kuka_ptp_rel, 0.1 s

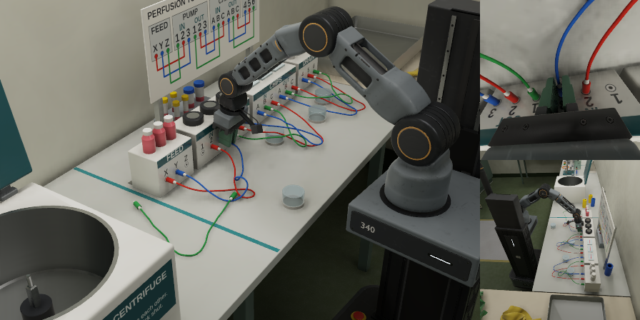R joints 90 51 82 2 38 -8, 63 -569 55, 2 -18 -98, 99 11 0, 11. Torso joints 465. Base. Camera 1169 426 903, -65 -55 -53, -64 77 -2

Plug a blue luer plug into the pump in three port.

PTP_REL {A1 -0.01, A2 0.37, A3 -0.71, A4 -0.03, A5 0.37, A6 0.04}
GRIP(0.0)
